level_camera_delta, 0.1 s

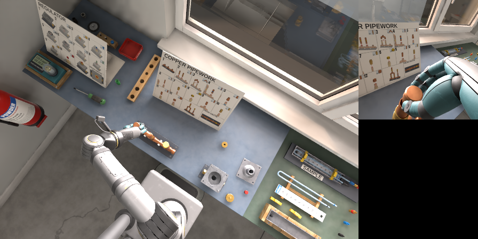R -158 854 142, 0 90 45, 100 0 1, 22, tips 13 22 104, 17 57 105, 3 56 105. Base. Camera 1176, 2 98 19, 100 -2 0

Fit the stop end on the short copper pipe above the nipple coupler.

R499504505500500500485t501506499i500496499m500498499 B500500500
